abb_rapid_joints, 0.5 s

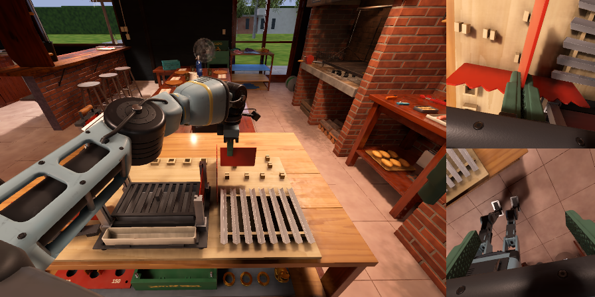R joints -13 137 43 113 -46 83 -133, 350 -253 334, 0 0 -100, 0 -100 0, 110. L joints 107 7 -112 34 -68 86 132, 631 160 139, 0 0 -100, -96 -29 0, 3. Torso joints 513. Base. Head 17 34. Camera 104 26 526, 79 24 -57, 29 -96 0
T_ROB_R: MoveAbsJ [-12.5,137.3,42.7,113.0,-45.8,83.1,-133.2], vmax, fine, tool0;
T_ROB_R: g_MoveTo 110.0;
T_ROB_L: MoveAbsJ [106.7,6.6,-111.6,33.7,-68.5,85.7,131.9], vmax, fine, tool0;
T_ROB_L: g_MoveTo 2.7;
Set_torso [512.7];
Set_base [0.0,0.0,0.0];
Set_head [16.9,34.4];

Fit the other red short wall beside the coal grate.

T_ROB_R: MoveAbsJ [-12.6,137.3,42.7,113.0,-45.8,83.0,-133.2], vmax, fine, tool0;
T_ROB_L: MoveAbsJ [118.4,12.1,-108.7,40.0,-67.2,96.1,124.8], vmax, fine, tool0;
T_ROB_L: g_MoveTo 0.0;
